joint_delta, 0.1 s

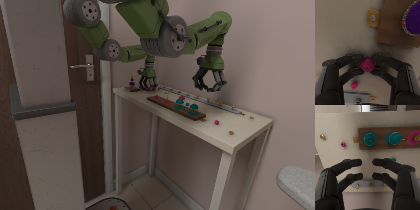R joints -6 -26 68 68 125 142 41, 444 -159 105, 0 0 -100, 1 100 0, 21, tips 19 -18 130, 18 18 131, -18 18 131, -18 -18 131. L joints 13 -3 30 72 137 123 40, 477 286 -2, 0 0 -100, -10 99 0, 14, tips 18 15 130, 18 -15 130, -18 -14 130, -18 14 131. Torso joints 833. Base. Camera -159 -523 257, 63 70 -32, 76 -65 7

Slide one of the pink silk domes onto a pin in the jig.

R500500500500500500500501t500500501i500500500m500500500r500500500 L499495511505490517491486t500498499i500503499m500503498r500496498
